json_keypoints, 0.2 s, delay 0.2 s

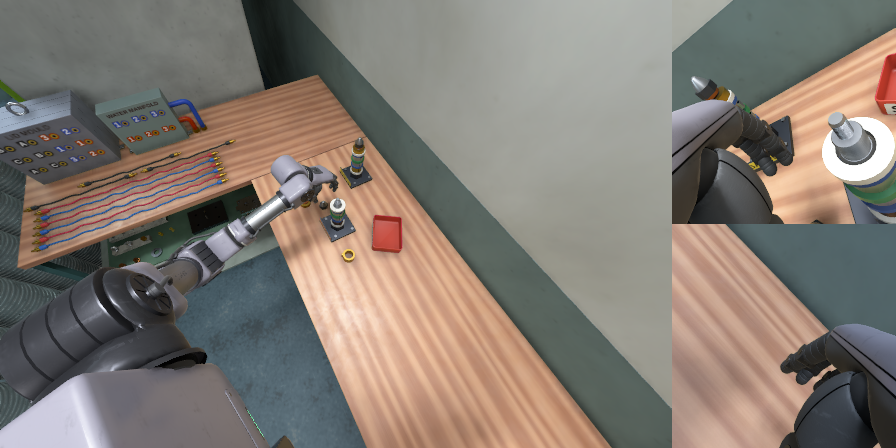R 291 -413 102, 0 0 -100, 100 0 0, 96, tips 15 -12 123, 26 105 124, 5 106 125, -16 106 122, -40 102 103. L 509 446 159, 3 0 -100, -100 0 -3, 64, tips 15 -7 124, 24 -86 126, 5 -86 125, -11 -40 66, -27 -38 59. Base. Head 48 62. Camera 203 48 879, 31 34 -89, 74 -67 0
{"right": {"points": [290.8, -413.0, 221.9, 232.7, -413.1, 102.0, 348.7, -413.1, 101.9], "thumb": [15.0, -12.0, 123.1], "index": [25.9, 105.4, 124.4], "middle": [5.0, 106.3, 125.3], "ring": [-16.1, 106.2, 121.7], "little": [-39.7, 102.0, 103.2]}, "left": {"points": [505.6, 445.7, 279.4, 467.0, 446.1, 158.3, 550.9, 445.9, 160.6], "thumb": [15.0, -7.0, 124.3], "index": [24.0, -85.7, 125.9], "middle": [5.0, -86.2, 125.3], "ring": [-11.3, -40.0, 65.7], "little": [-27.1, -37.8, 59.1]}, "base": [0.0, 0.0, 0.000], "head": [0.834, 1.087]}

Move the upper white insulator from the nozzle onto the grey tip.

{"right": {"points": [290.8, -413.3, 222.1, 232.7, -413.3, 102.1, 348.7, -413.3, 102.1]}, "left": {"points": [509.9, 385.1, 285.9, 470.8, 385.2, 164.8, 555.3, 384.8, 167.0], "thumb": [14.7, -6.6, 124.3], "index": [23.9, -85.9, 125.9], "middle": [5.0, -85.8, 125.3], "ring": [-11.5, -39.7, 65.1], "little": [-27.1, -37.8, 59.2]}, "base": [0.2, 0.0, 0.000], "head": [0.832, 1.087]}
